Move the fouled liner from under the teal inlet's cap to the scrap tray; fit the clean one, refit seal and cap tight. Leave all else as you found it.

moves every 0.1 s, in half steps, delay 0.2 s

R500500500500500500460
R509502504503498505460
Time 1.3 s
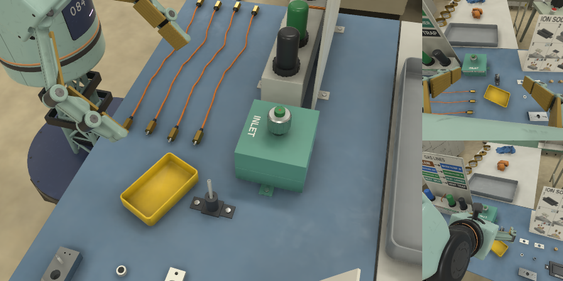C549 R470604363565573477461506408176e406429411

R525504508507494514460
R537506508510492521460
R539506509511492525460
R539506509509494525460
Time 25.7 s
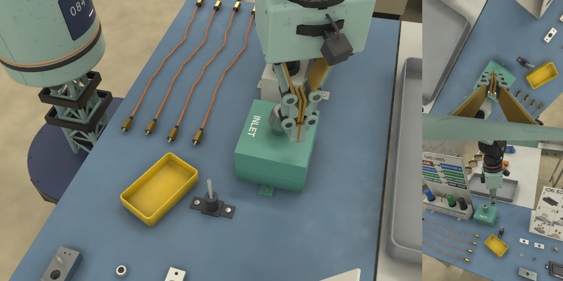C549 R521625362500600500401500487000e464452416

R496490518502562500540
R496494516502568500538
R497500514502568502500
R494502515500568502500
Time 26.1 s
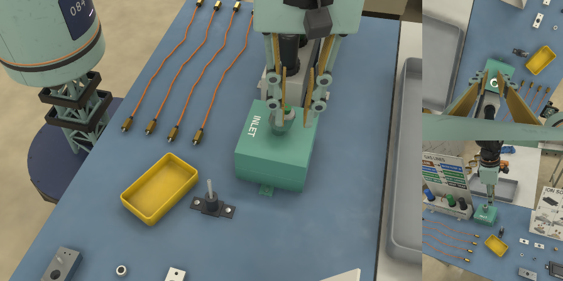C549 R520619365500600500401500512029e461448420

R494502515500568500500
R494502515500568500500
R496502516500568500500
R496500518500568500500
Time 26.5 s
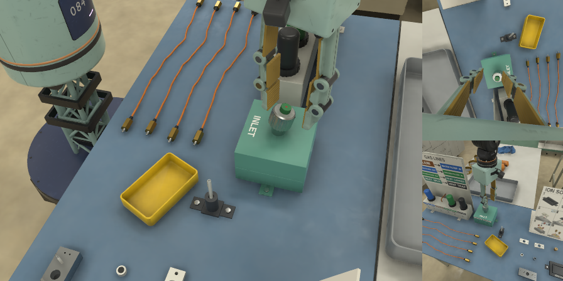C549 R519619369500600500425500566060e461446421

R494500517502566500500
R494500515502560500500
R495500513500548500500
R495500511500534500500
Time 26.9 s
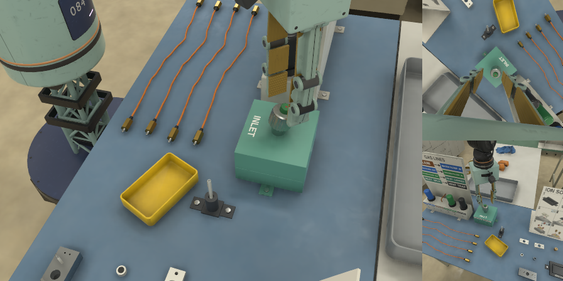C549 R518619372500600500469500595060e460445423

R498502508502516500500
R500502502502504500500
hold
hold
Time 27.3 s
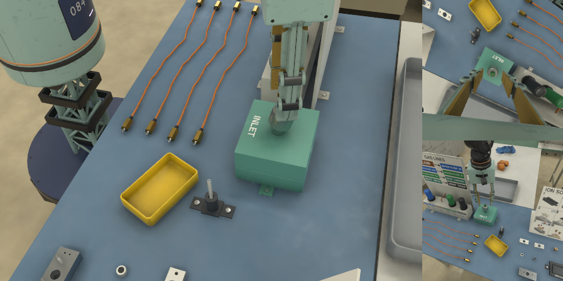C549 R517619375500600500496500600060e460444424

R500516500500496500500
R500532500500490500500
R500540500500488500500
R500536500500490500500
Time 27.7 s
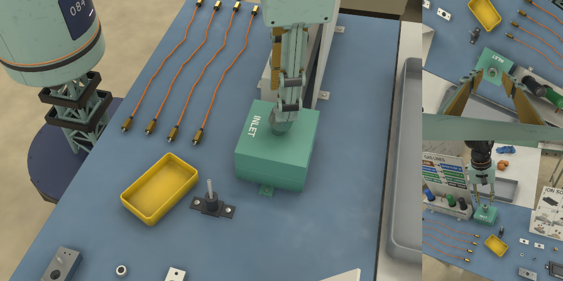C549 R517621375500600500495500600060e461445424

R500528500498492500500
R502520500498494500500
R500508500
hold
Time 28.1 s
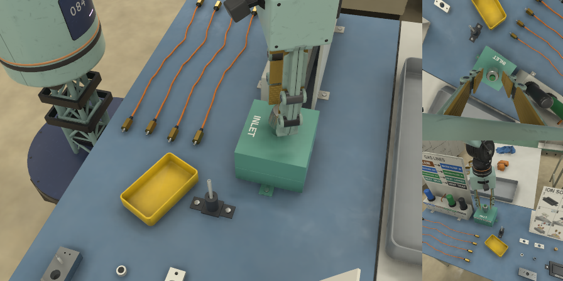C549 R517629374500600500487500599060e464449421

R500500500
R500500502500500500460
R500500500500500500460
R500500500500500500460
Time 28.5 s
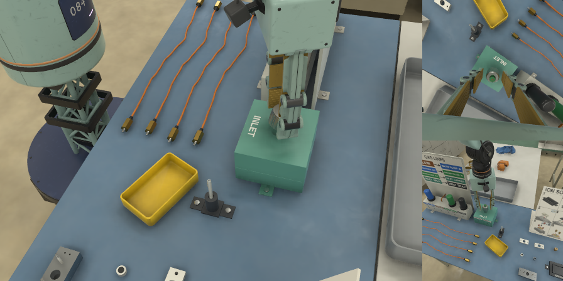C549 R517630375500600500486500599060e465450420

R500500500500500500460
R500500500500500500490
R500500500500500500490
R500500500500500500490
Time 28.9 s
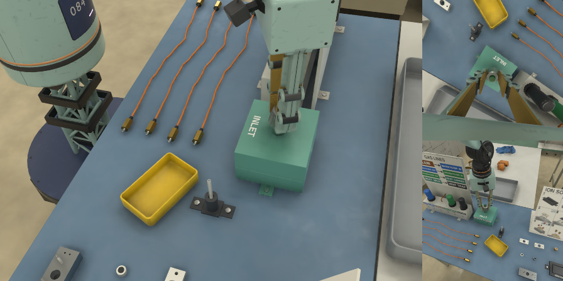C549 R517630375500600500486500599037e465450421

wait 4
R500498500
R500492500
R500488500
R500488500
R502488498
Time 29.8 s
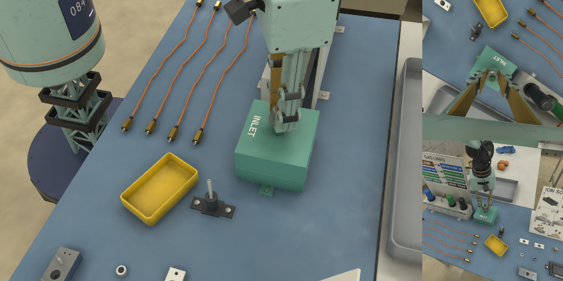C549 R517629375500600500486500599037e464450421

R502486498
R500486500
R498488502
R500490502
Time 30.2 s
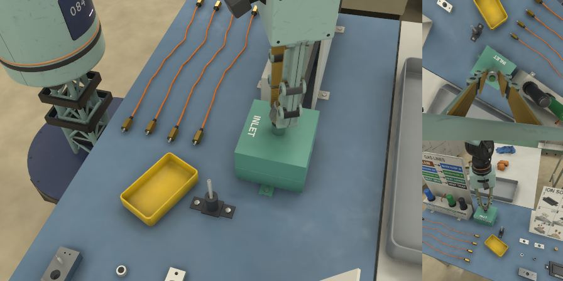C549 R517626374500600500486500599037e463448422

R500492500
hold
hold
hold
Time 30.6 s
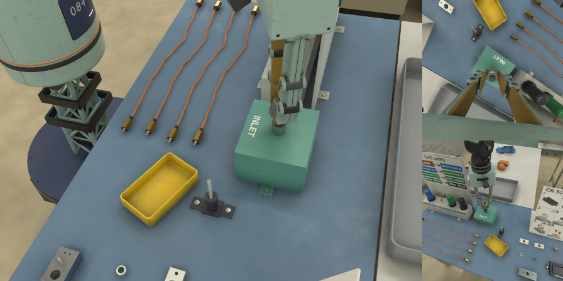C549 R517624375500600500486500599037e462447423

R502492492498512498500
R506486485495524495500
R505490479492540490500
R508498475491554486500
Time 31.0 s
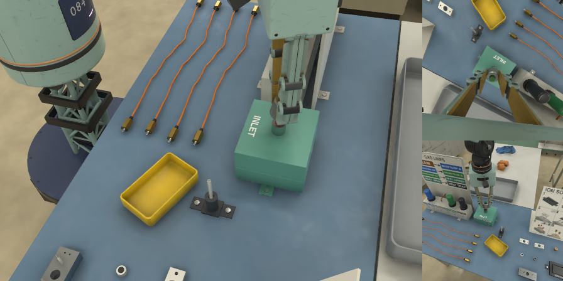C549 R518623373501600499492501600037e462446423

R506500473492558482500
R506502473492560482500
R508502475494562480500
R507508479496558481500
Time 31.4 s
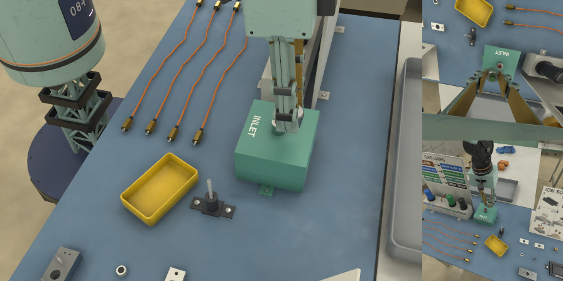C549 R519623368510599491533505594037e459444423

R505522479497542485500
R504540480498526491500
R505542487499512496500
R501534496
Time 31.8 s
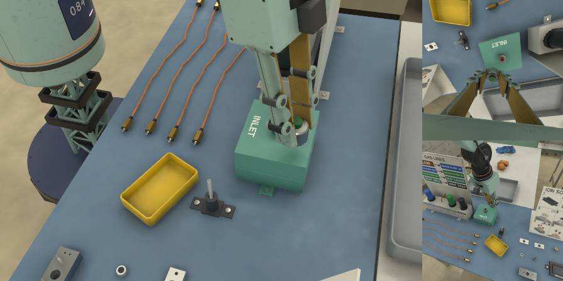C549 R520625363517597484564501577037e458445421

R500526500
R500520500
R500510500
hold
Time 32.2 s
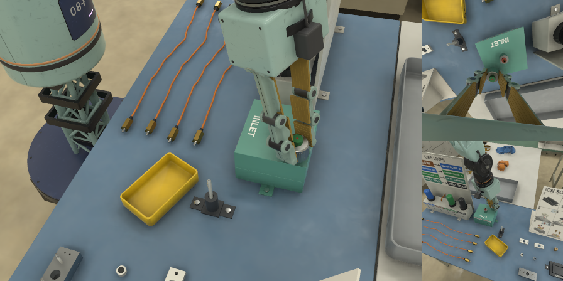C549 R521634362518597483568500573037e462450417

hold
R500500500
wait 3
R500500500500500500519
hold
hold
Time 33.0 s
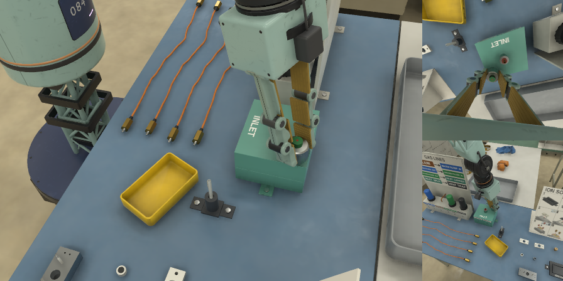C549 R521635362518597483568500573037e463451417

hold
hold
hold
R500492500
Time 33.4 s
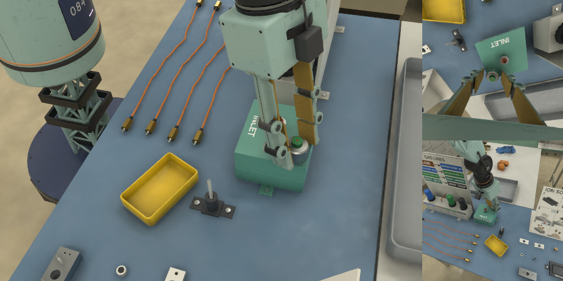C549 R521635362518597483568500573056e463451417

R500470500
R497446503
R496422507
R494424515497500495500
R493456523485498484500
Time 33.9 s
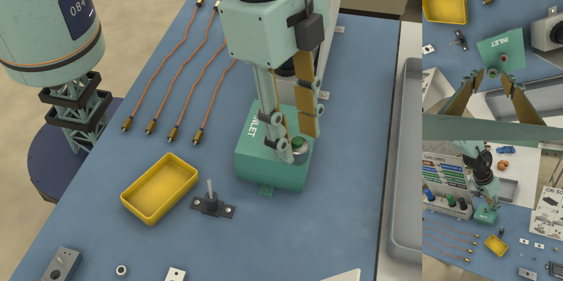C549 R521629362518597483568500573056e460447420

R489488528477498476464
R488502534476498472500
R486506534475498474500
R490512535479496477500
